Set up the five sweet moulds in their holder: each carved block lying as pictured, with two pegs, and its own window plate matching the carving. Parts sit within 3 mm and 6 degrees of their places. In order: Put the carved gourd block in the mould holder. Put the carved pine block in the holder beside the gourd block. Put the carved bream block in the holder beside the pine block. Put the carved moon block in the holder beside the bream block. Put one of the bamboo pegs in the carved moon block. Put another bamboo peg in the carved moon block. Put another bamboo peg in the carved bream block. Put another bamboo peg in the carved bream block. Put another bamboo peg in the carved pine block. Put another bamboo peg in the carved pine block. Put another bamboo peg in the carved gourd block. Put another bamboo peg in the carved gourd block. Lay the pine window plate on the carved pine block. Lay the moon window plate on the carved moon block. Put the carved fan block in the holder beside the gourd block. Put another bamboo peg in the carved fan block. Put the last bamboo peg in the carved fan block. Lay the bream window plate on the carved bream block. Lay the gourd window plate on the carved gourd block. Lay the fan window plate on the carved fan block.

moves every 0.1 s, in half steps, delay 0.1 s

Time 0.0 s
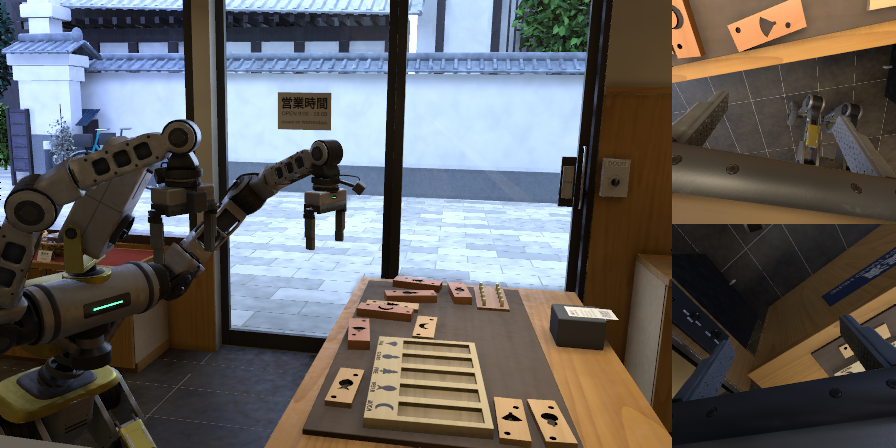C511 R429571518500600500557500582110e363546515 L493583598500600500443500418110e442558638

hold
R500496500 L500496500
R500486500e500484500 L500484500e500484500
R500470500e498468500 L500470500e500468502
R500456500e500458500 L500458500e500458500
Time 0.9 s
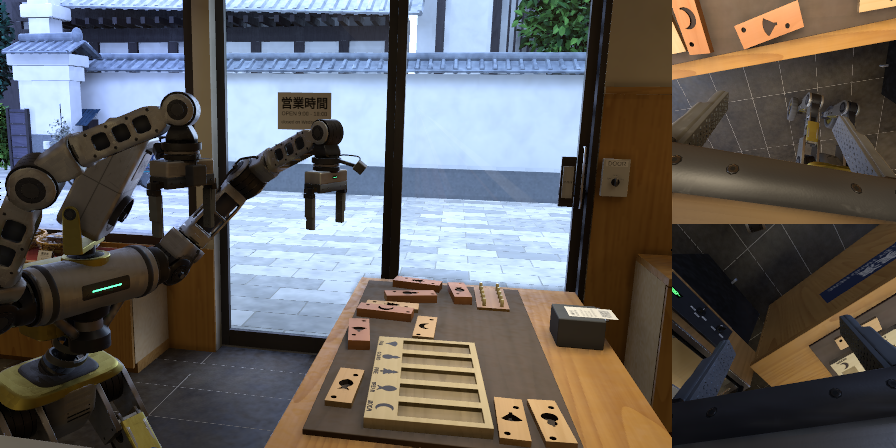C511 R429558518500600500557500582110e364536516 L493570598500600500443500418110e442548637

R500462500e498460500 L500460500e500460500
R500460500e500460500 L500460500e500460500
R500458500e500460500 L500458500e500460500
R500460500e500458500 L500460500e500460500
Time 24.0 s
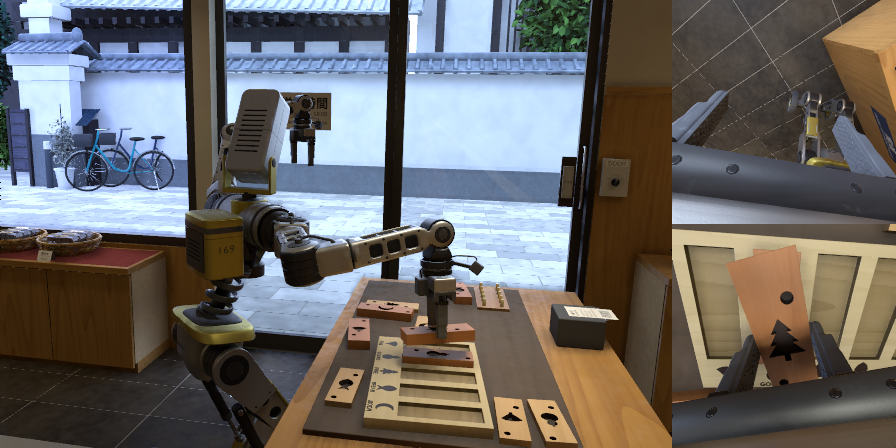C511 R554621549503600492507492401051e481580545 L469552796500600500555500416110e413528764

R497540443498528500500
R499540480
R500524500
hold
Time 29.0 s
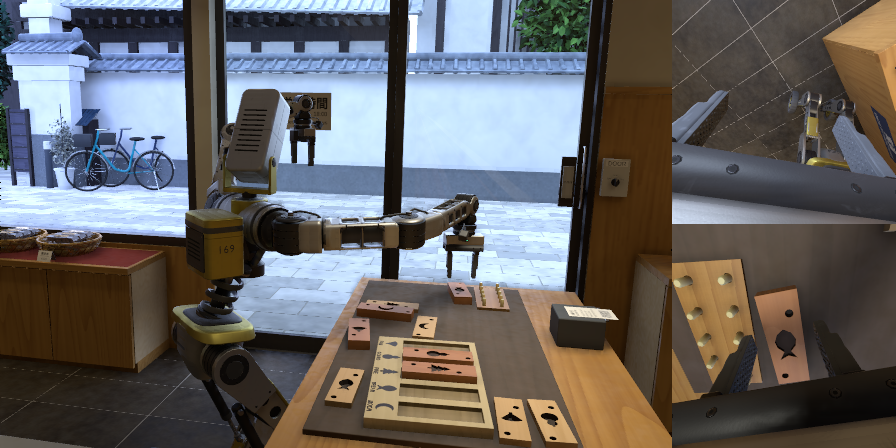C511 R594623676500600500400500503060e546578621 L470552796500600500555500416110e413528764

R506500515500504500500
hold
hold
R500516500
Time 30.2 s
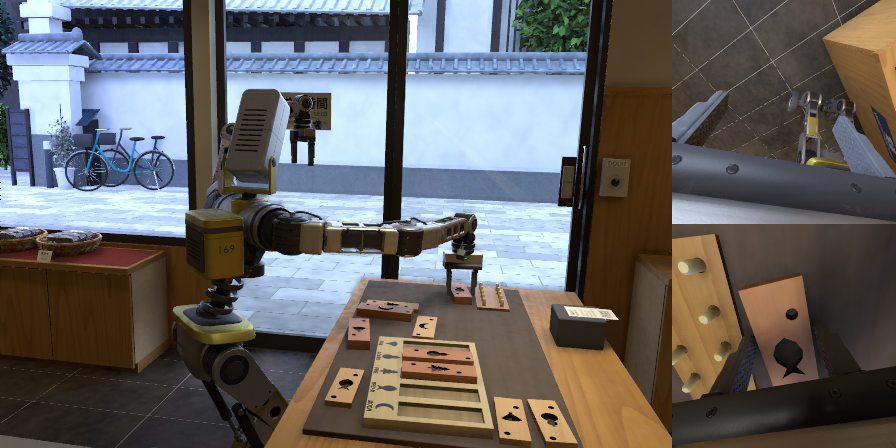C511 R595638679500600500400500506060e545584627 L470552796500600500555500416110e413528764

hold
R500500500502500500460
R500500500502500500460
R500500500500500500460
R500500500500500500490
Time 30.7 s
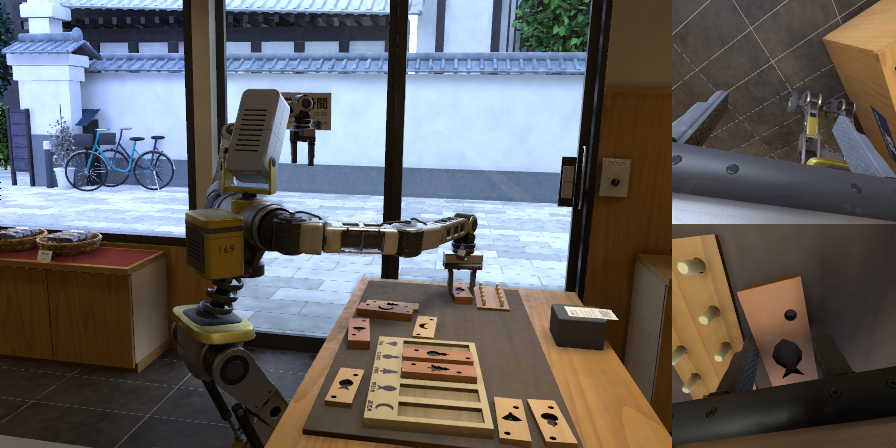C511 R595638679500600501400500506051e545585627 L470552796500600500555500416110e413528764

R500490500500500500490
R500470500500500500490
R497442493500498500500
R494418477500494500500
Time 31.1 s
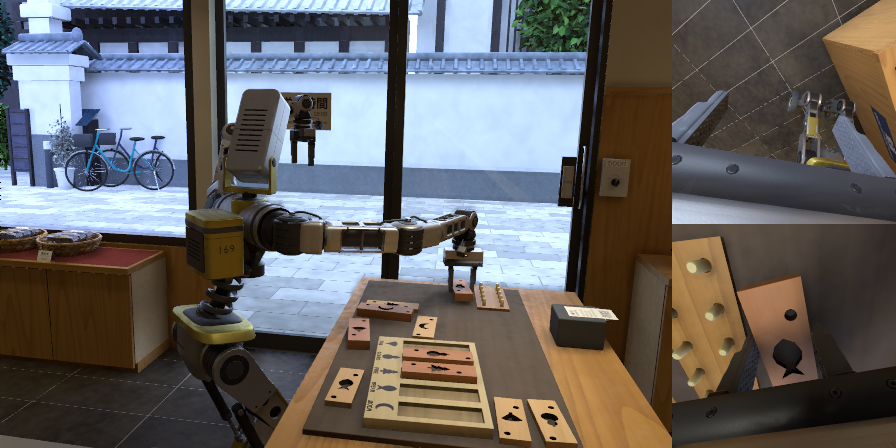C511 R595634679500600500400500505052e545583627 L470552796500600500554500416110e413528764

R487424443500486502500
R477454405500476502500
R471482380500470502500
R468494373499468504500
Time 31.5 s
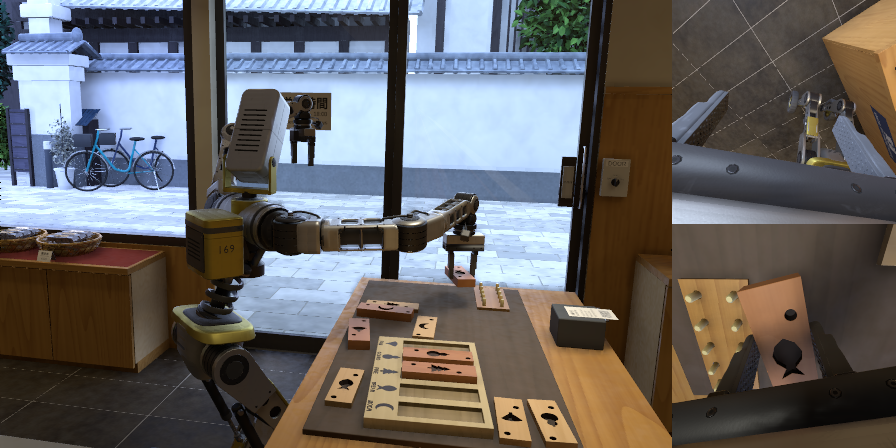C511 R591621664500600500400500492052e545578614 L470552796500600500554500416110e413528764

R468500373497466504500
R468500373498466502500
R470500374498466502500
R470498374497468504500
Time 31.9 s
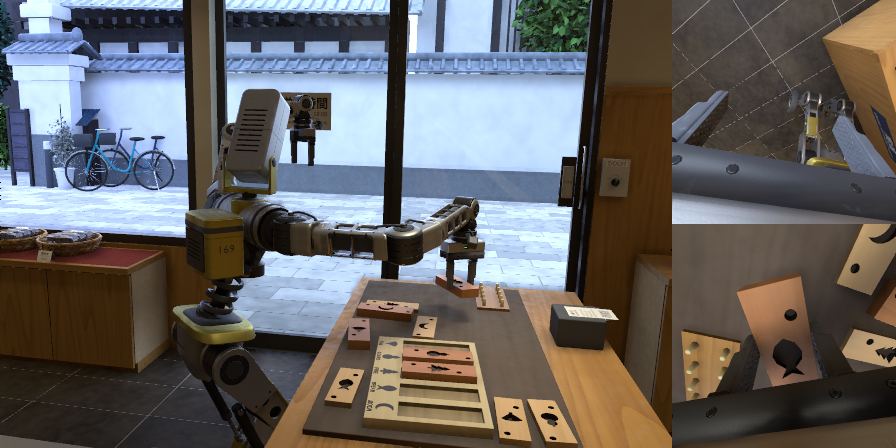C511 R584621637499600499405499468052e539579588 L470552796500600500555500416110e413528764

R470500374497468504500
R470500374498468502500
R470498374498468502500
R470498374498468502500
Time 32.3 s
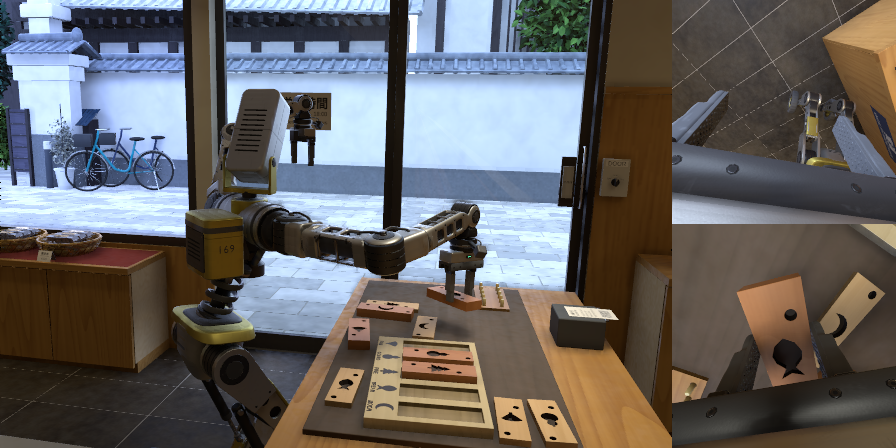C511 R578621610498600497416497446052e526580568 L470552796500600500555500416110e413528764

R469498376498466502500
R469498376498466502500
R470498374498468502500e430504454
R470498374498468500500e433506461
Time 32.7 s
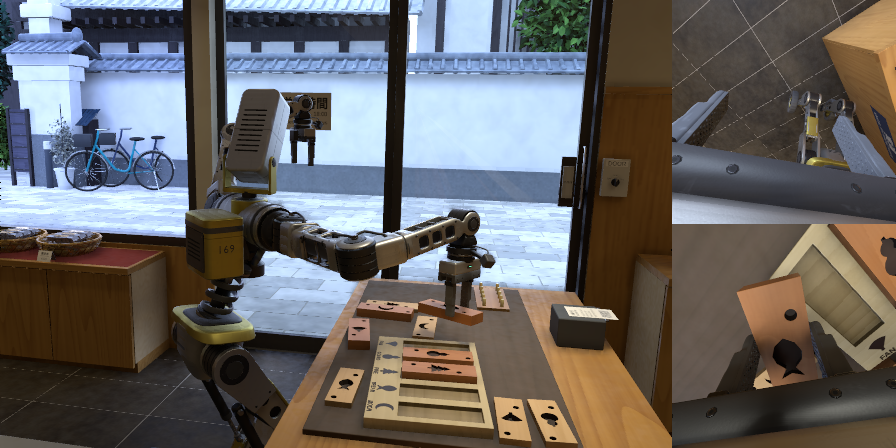C511 R571621583498600495431495427052e510580555 L470552796500600500555500416110e413528764

R470500374498466500500e436506467
R470498374498466502500e443504477
R471498376496468501500e450502482
R471498376496468499500e456502487
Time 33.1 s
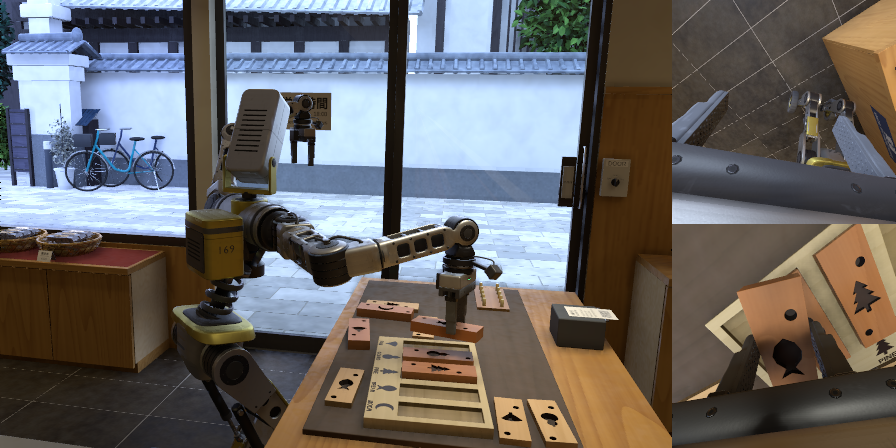C511 R564620555499600494451494413052e496581548 L470552796500600500554500416110e413528764

R470498374498466500500e463500490
R470498374498466500500e473500492
R474508384496468499500
R478524399496472499500
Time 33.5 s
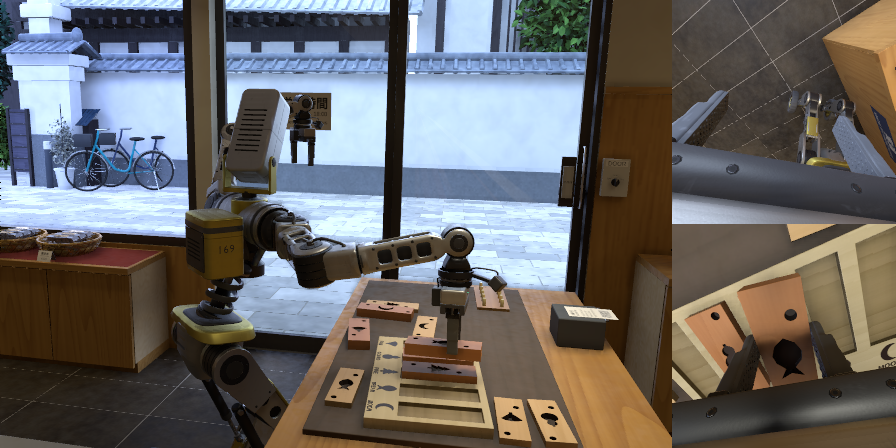C511 R558620531501600493470493405052e488581546 L470552796500600500554500416110e413528764

R484536426498480500500
R492542464498490500500
R499532494
R502514502
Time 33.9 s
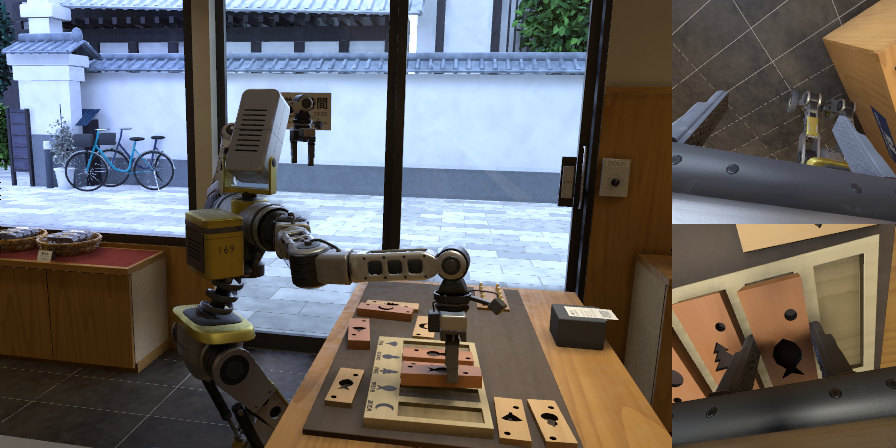C511 R555628515502600491485492402052e486581545 L470552796500600500555500416110e413528764

hold
hold
R500512502
R500522502500502502500
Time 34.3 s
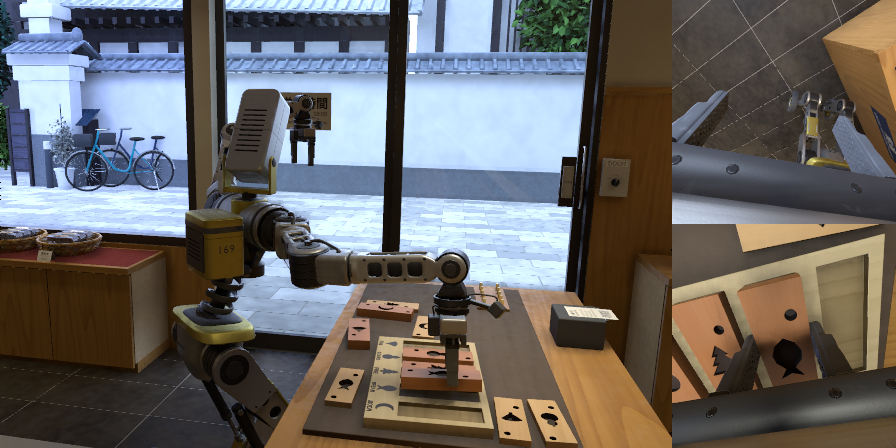C511 R555629515503600491485491402052e486581545 L470552796500600500555500416110e413528764

R499518504
R497508506502500500500
R497506504
R500508500506500501500
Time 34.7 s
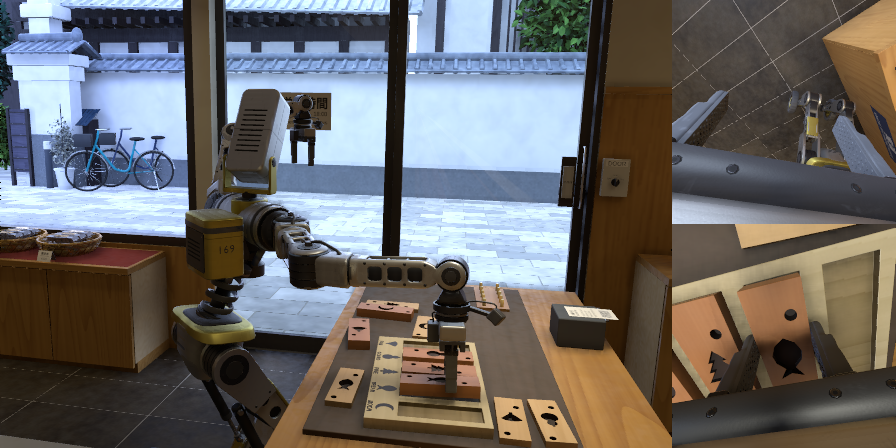C511 R554633516502600491484492402052e485582545 L470552796500600500554500416110e413528764

R502512498512500502500
R502512498516500503500
R500508498512500502500
hold
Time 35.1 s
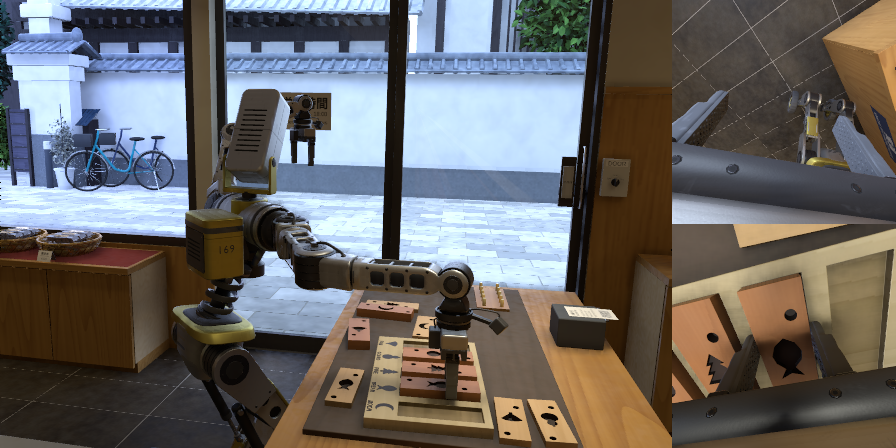C511 R554635516501600499485499401052e488582546 L470552796500600500554500416110e413528764

hold
hold
R500500500500500500510
R500500500500500500508
hold
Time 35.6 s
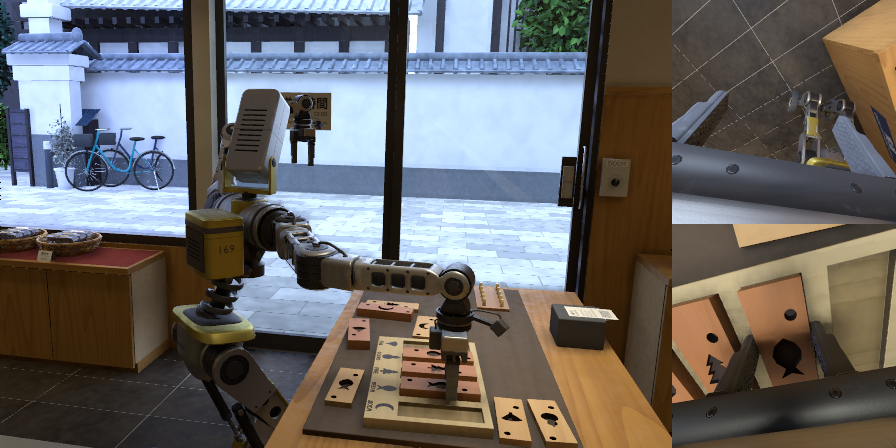C511 R554635516500600501485501401054e489582546 L470552796500600500555500416110e413528764

hold
R500490498
R500472498e500502502
R497454516500502500500
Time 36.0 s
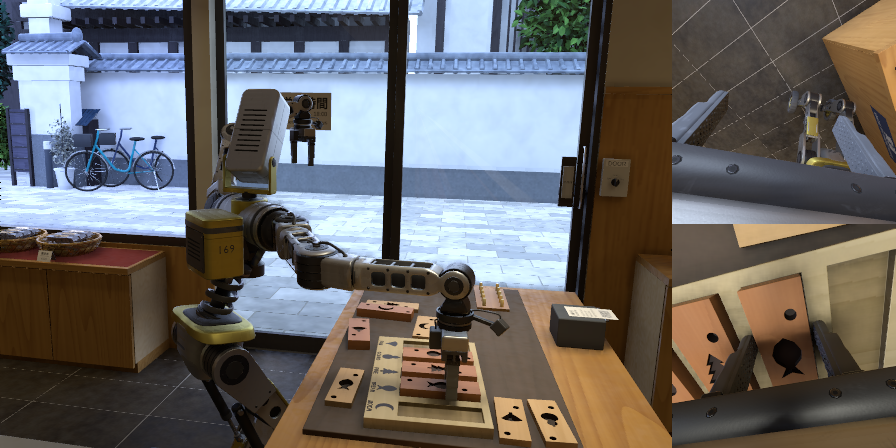C511 R554635516500600501484501401060e489582546 L470552796500600500555500416110e413528764

R494444548
R489452579500502500500
R487474607500504500500
R484494623
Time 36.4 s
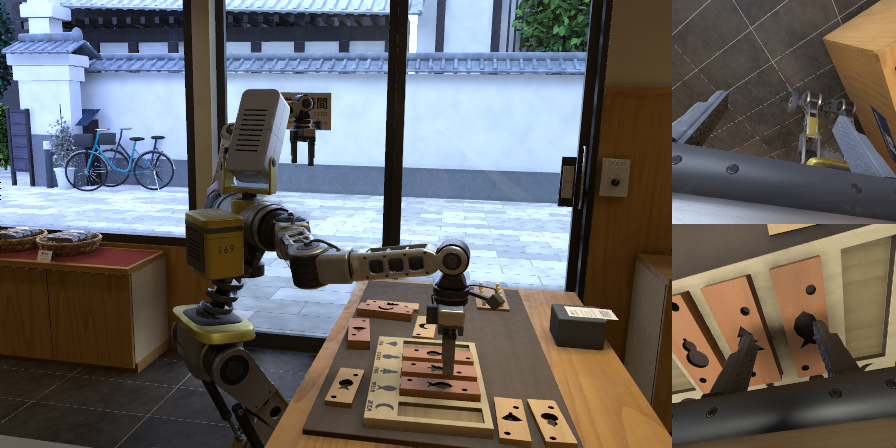C511 R553624525500600501483501401060e485581545 L470552796500600500555500416110e413528764

R483502631500504502500
R483502631502504502500
R483502631502506500500
R483502631
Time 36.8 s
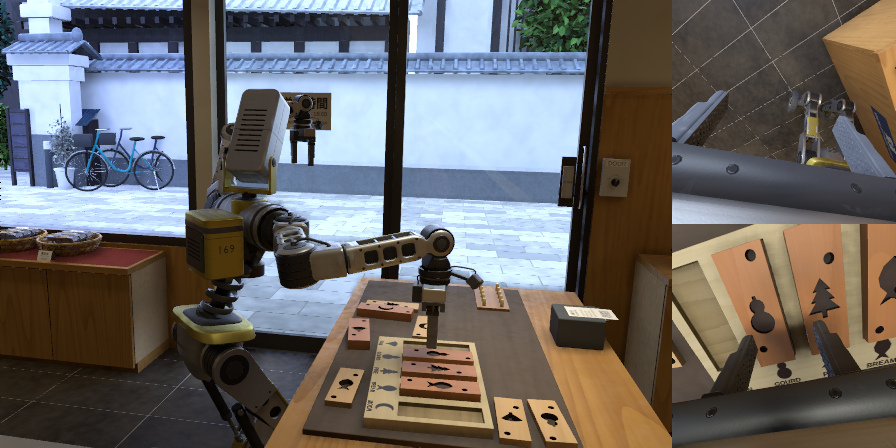C511 R550623552500600499480499402060e479581544 L470552796500600500555500416110e413528764

R483502631502504500500
R485500631502504500500e542502505
R485500631502504500500e557504511
R485500631502504502500e568500517
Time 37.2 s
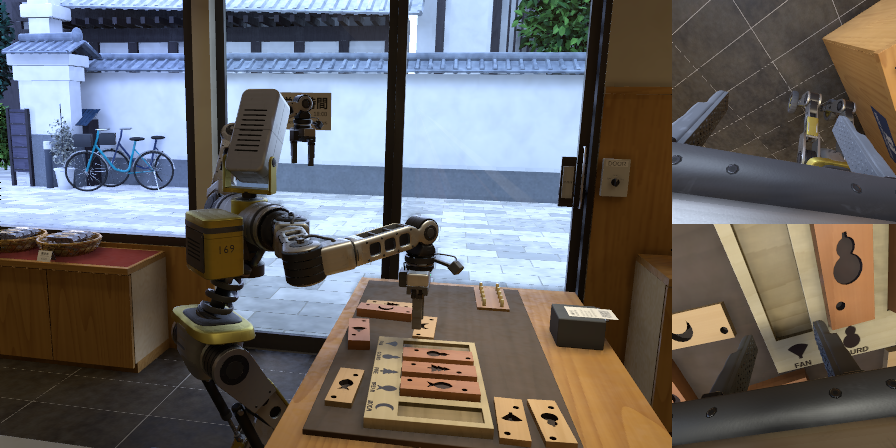C511 R547623579501600499477499403060e484581545 L470552796500600500555500416110e413528764

R483502631502504502500e579498523
R483502631502504500500
R483500631502504500500
R484500625502504500500
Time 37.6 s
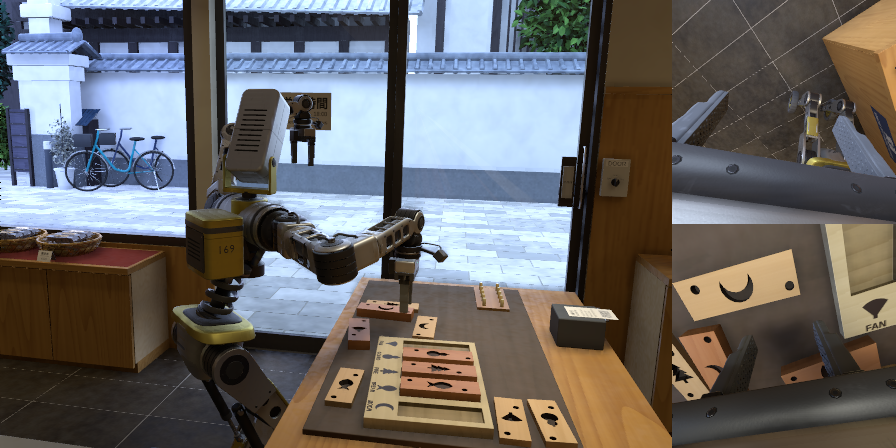C511 R543623607500600500474500403060e501580550 L470552796500600500555500416110e413528764

R485500617500504500500
R489500595500504500500
R491500567502504500500
R496500538
